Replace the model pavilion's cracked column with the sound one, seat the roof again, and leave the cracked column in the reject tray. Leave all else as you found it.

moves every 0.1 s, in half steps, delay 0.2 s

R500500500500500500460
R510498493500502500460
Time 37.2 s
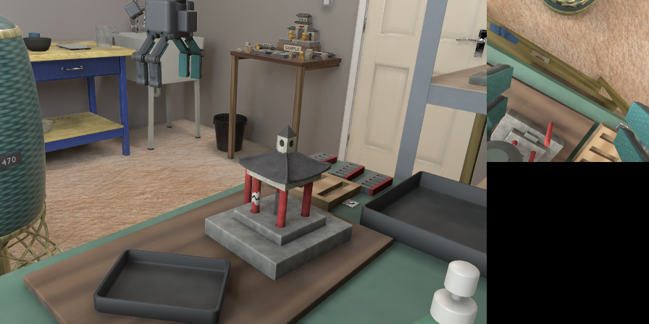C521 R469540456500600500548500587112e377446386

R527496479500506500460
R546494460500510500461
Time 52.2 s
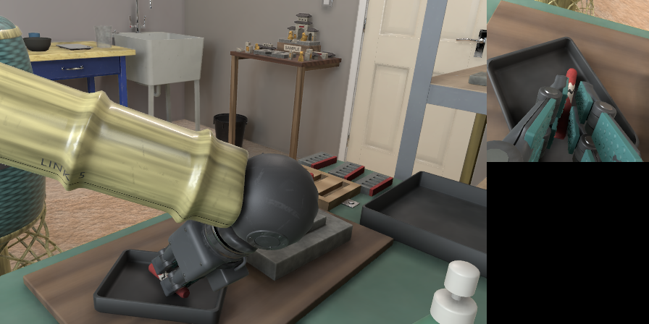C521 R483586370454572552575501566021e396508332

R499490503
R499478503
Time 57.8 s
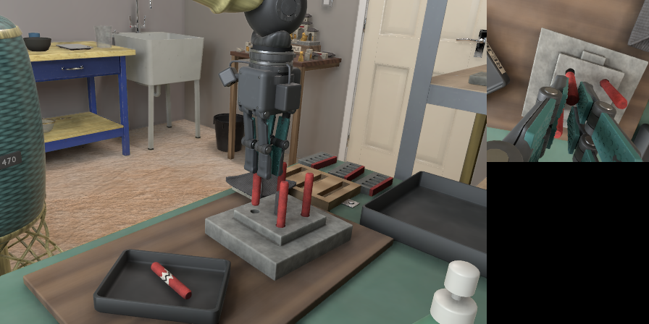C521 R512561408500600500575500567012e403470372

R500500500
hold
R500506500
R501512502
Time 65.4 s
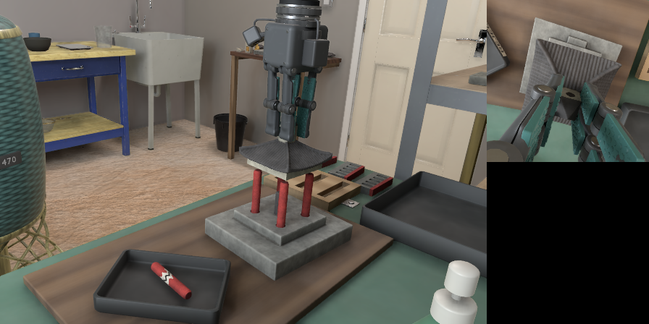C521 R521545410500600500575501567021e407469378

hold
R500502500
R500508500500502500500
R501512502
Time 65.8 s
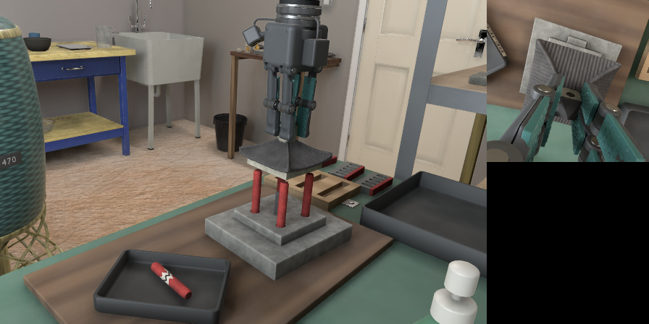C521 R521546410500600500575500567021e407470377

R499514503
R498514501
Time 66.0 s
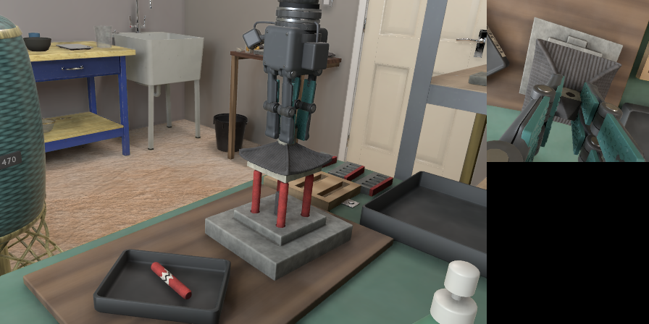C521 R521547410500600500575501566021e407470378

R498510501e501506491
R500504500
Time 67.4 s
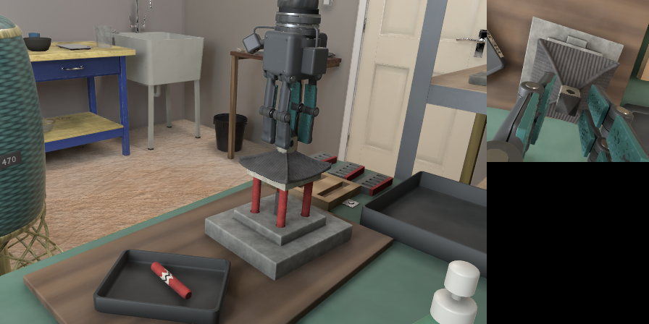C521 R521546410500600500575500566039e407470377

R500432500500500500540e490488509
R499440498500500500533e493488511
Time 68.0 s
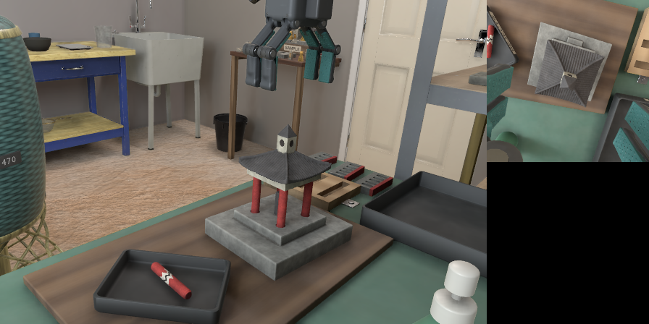C521 R521529410500600500575500566112e404466380

hold
hold
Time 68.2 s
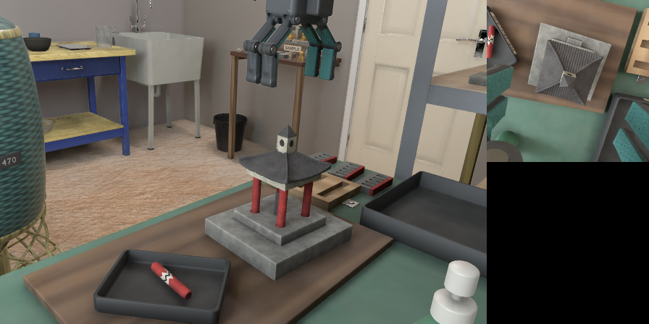C521 R521529410500600500575500566112e404466380

hold
hold
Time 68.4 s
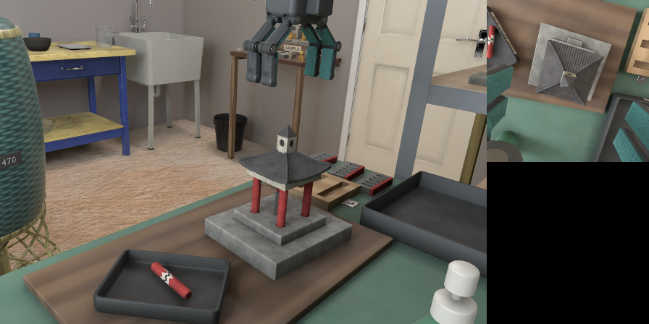C521 R521529410500600500575500566112e404466380

R500500500
hold
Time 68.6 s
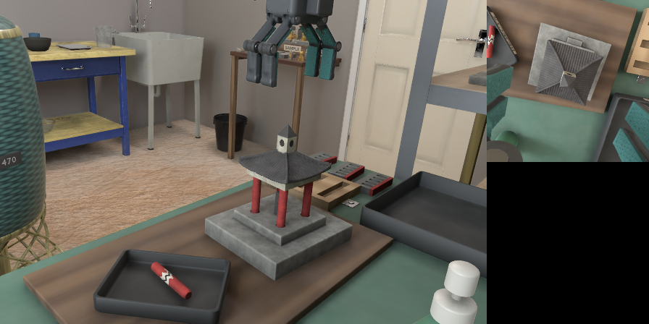C521 R521529410500600500575500566112e404466380

hold
hold
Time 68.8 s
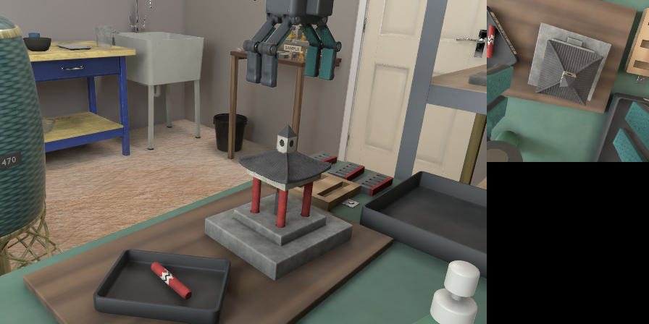C521 R521529410500600500575500566112e404466380

hold
hold
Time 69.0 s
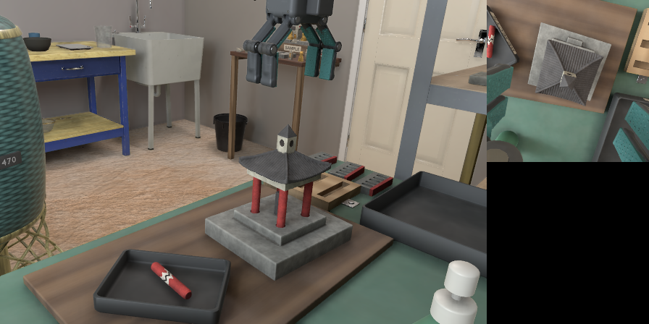C521 R521529410500600500575500566112e404466380

done
